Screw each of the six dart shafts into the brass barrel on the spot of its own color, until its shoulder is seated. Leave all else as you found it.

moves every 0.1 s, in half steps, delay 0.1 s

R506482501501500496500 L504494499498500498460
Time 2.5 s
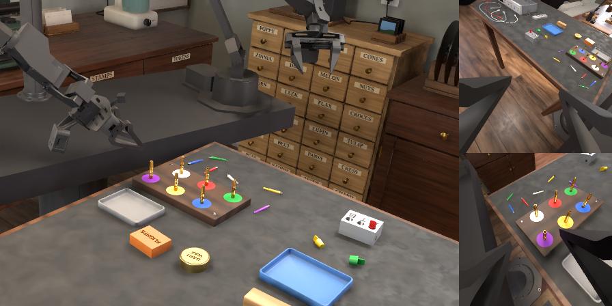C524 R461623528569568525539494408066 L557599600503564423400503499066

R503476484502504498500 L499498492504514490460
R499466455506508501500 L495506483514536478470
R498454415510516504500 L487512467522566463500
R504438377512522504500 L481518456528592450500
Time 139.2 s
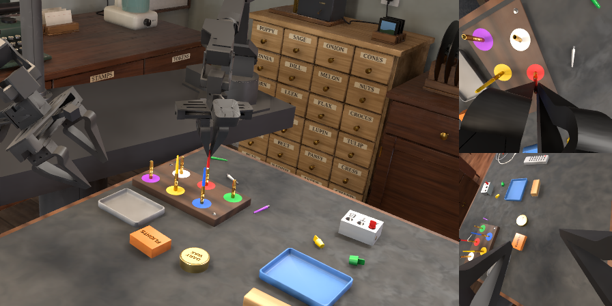C524 R459597443563577501481517403066 L498624523503600499598497519004

L503474492498642498500
L505474493498640498500
L505474493498640498500
L505474493498640498500
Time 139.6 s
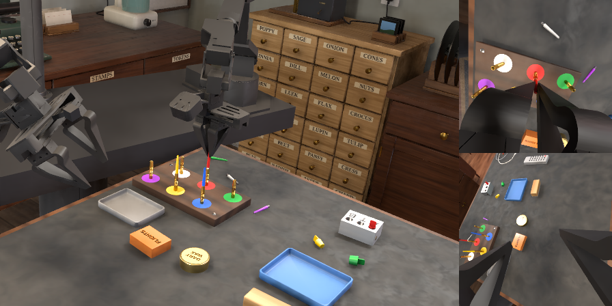C524 R459597443563577501481517403066 L498624523503600499578497438004

L505474493498640498500
L503474492498640498500
L504474490498640498500
L504474490498642498500
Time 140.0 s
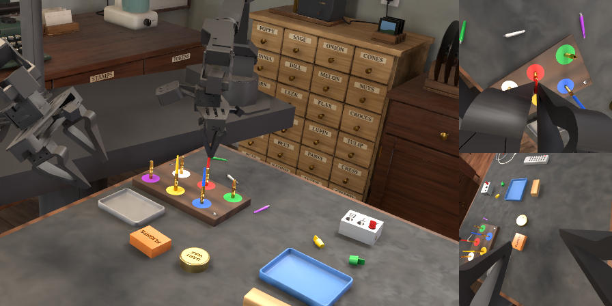C524 R459597443563577501481517403066 L498624523503600500505499400004

L504474490498642498500
L504474490498640498500
L504474490498640498500
L504474490498642498500
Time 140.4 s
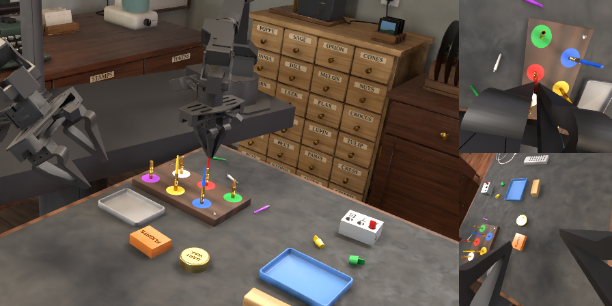C524 R459597443563577501481517403066 L498624523503600500428502430004

L504474490498634498500
L504474490496594499500
L504474490494540501510
L504474490492468501500
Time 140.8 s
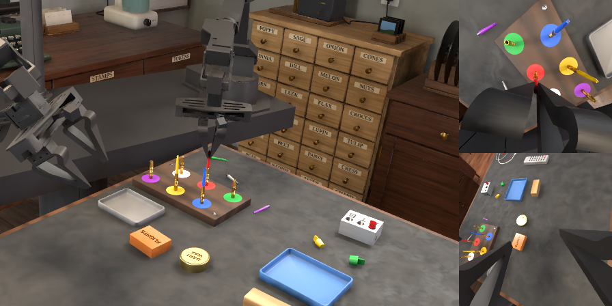C524 R459597443563577501481517403066 L498624523503600500400503494004

L504474490489410502500
L502474490489372502500
L502474490489360504500
L502474490489358504500
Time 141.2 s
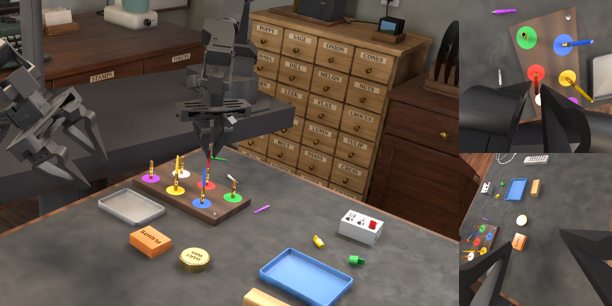C524 R459597443563577501481517403066 L499624523503600500416503446014

L502474490489358504500
L502474490489358502500
L501472492489358502500
L501472492489358502500
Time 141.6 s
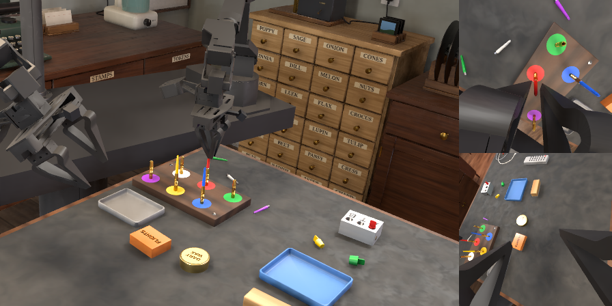C524 R459597443563577501481517403066 L499624523503600500486500401014

L502474490489358504500
L502474490489360504500
L502474490489358504500
L502474490489358502500
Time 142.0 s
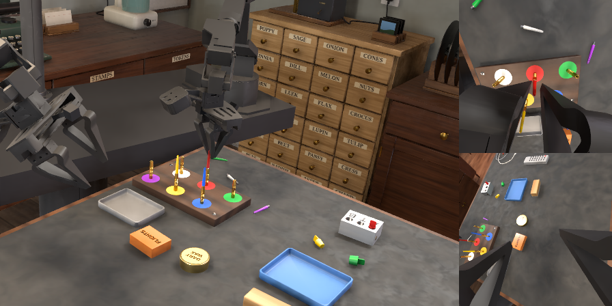C524 R459597443563577501481517403066 L499624523503600500565498424014

L499474492489358502500
L499474492489358502500
L499474492489358502500
L499474492489358502500
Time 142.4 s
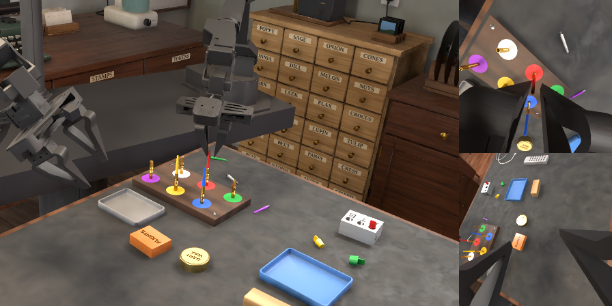C524 R459597443563577501481517403066 L499624523503600500600497499014

L499476492489360502500
L499476492489360502500
L499476492489358502500
L499476492489358502500
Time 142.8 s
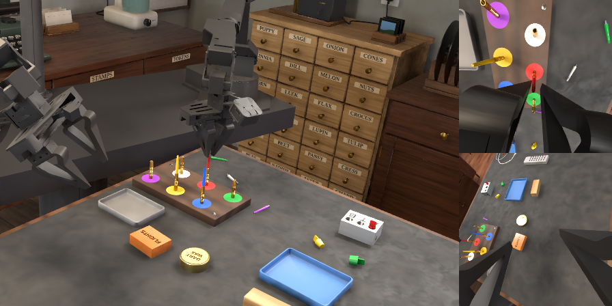C524 R459597443563577501481517403066 L499624523503600500566498575014

L499476492489358502500
L499476492489358502500
L497474491489358502500
L497474491488358502500
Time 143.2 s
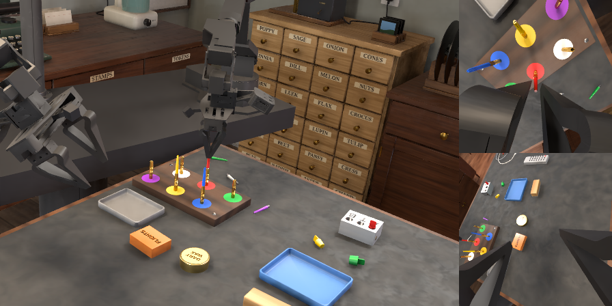C524 R459597443563577501481517403066 L499624523503600500487500599014

L499474492488360502500
L498474489487360504500
L498474489489368504500
L497474491491406503500
